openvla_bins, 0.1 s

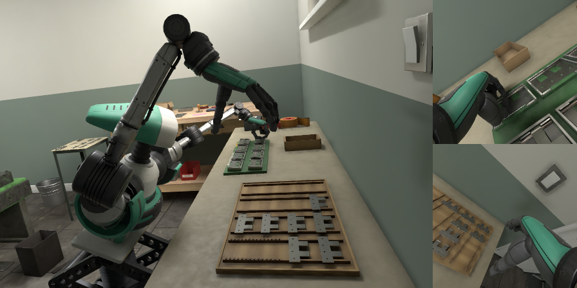R 55 -36 638, 12 96 25, 98 -7 -19, 96, tips 15 -12 123, 21 106 124, 4 106 125, -13 107 122, -28 104 102. L 249 -23 1679, 21 98 2, -91 19 38, 0, tips 18 -37 106, 19 -53 108, 7 -45 64, -10 -42 57, -22 -41 52. Base. Camera 1304, -13 -96 -25

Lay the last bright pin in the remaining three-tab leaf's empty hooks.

128 128 128 128 128 128 255 128 128 128 128 128 128 128 128 128 128 128 128 128 128 128 128 129 128 128 128 128 0 128 128 128 128 128 128 128 128 128 128 128 128 128 128 128 128 128 128
